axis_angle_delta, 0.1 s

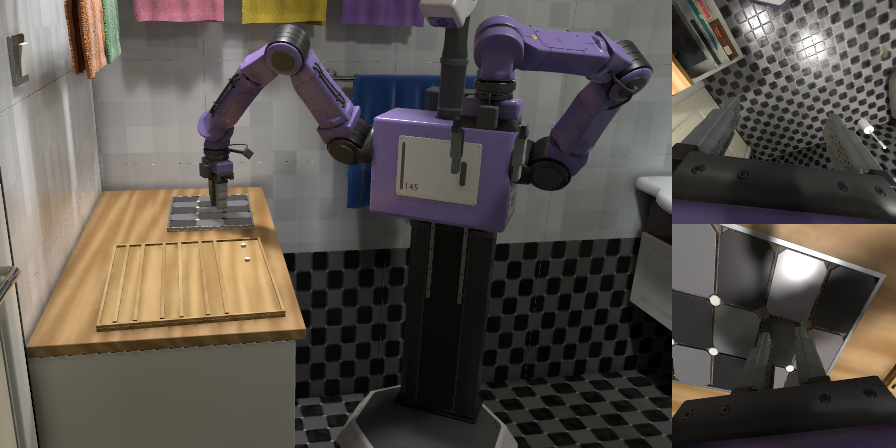R 146 -596 52, -1 0 -100, 50 87 0, 26. L 486 172 317, 0 0 -100, 0 100 0, 94. Base. Camera 1621 366 597, -87 -36 -33, -39 92 3

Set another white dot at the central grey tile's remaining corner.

right position: 5.8 3.9 0.0; rotation: 0.02 -0.04 -1.00 5.0
left position: 0.0 0.0 0.0
base: 0.0 0.0 0.0
